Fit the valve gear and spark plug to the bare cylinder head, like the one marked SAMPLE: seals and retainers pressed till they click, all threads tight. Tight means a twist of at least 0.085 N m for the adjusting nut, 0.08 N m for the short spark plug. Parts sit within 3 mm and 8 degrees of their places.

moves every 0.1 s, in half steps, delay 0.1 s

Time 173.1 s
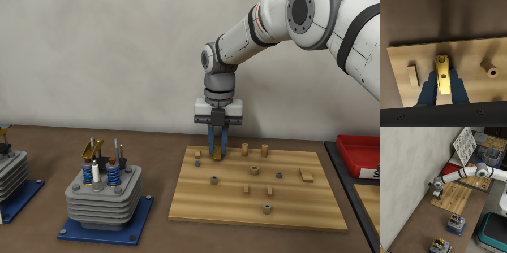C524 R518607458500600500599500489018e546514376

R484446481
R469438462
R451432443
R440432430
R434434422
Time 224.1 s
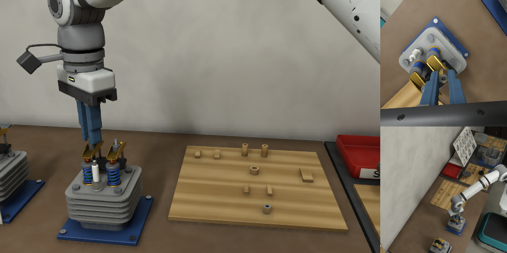C524 R457572401499600500438499579013e522486340

R500500500500616500500
R500500500500616500500
R500500500500614500500
R500500500500614500500
R500500500500614500500
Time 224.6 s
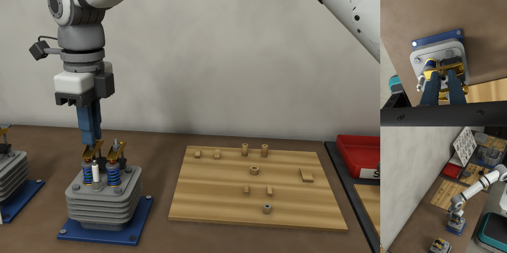C524 R457572401499600500538500592013e522486340

R499500502500616500500
R499500502500616500500
R499500502500614500500
R499500502500614500500
R499500502500616500500
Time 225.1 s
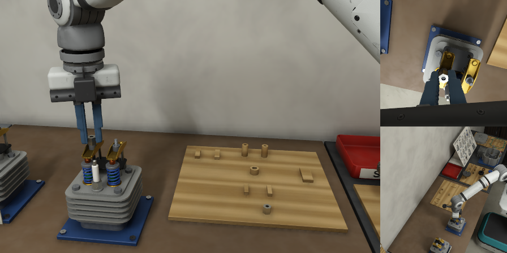C524 R457572401499600500599501512013e522486340

R499500502500616500500
R499500502500614500500
R501500502500614500500
R502500501500616500500
R502500501500616500500
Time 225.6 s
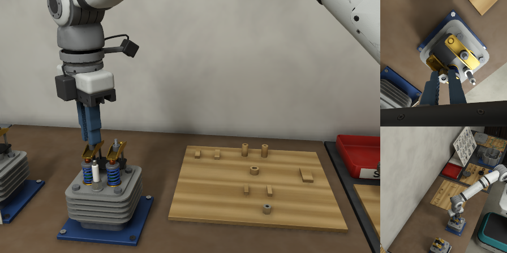C524 R457572401499600500559501420013e522486340

R502500501500616500500
R502500501500616500500
R502500501500608500500
R500500500500570500500
R500500500500530500500
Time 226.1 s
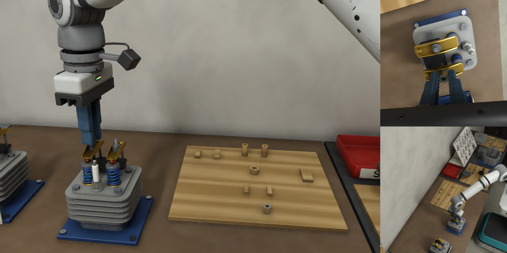C524 R457572401499600500466500406014e522486340

hold
hold
R500500500500502500510
R500500500500502500507
hold
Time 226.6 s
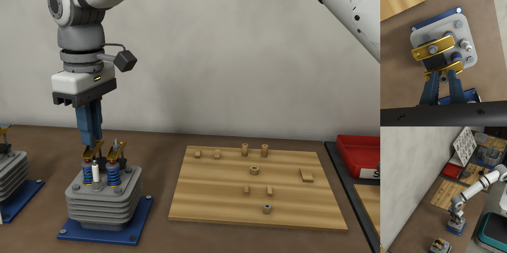C524 R457572401499600501460500408019e522486340

hold
R500496500
R500482500
R502468501
R517466498
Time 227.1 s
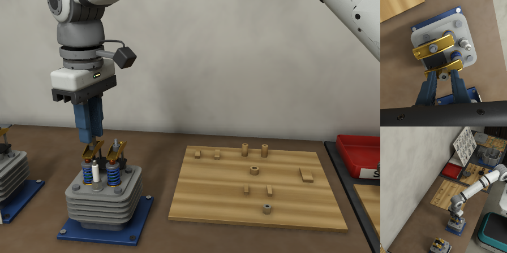C524 R457570401499600500459500409021e522485340

R538474498500494500500
R566492499500472500500
R589510499500448500500
R594522499500428500500
R585524498501416498500
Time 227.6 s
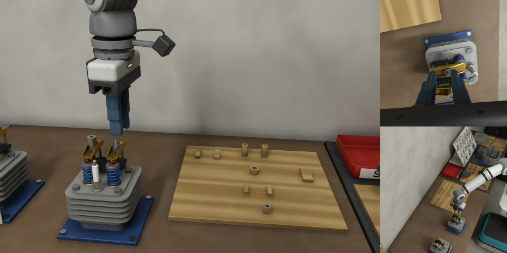C524 R473568401499600501485501401021e531477337

R575526498501410498500
R569526498498408499500
R567524498498408499500
R563526498500410500500
R563526498501410498500
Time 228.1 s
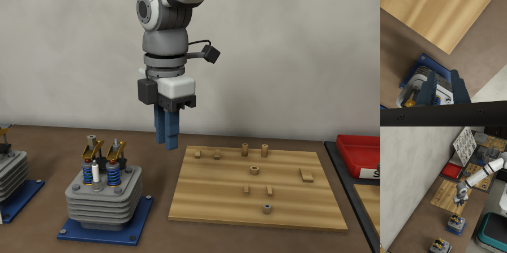C524 R492575401499600500563501422021e540471336

R563526498501410498500
R563528498500408500500
R563530498500408500500
R566532499500410500500
R571534499500410500500
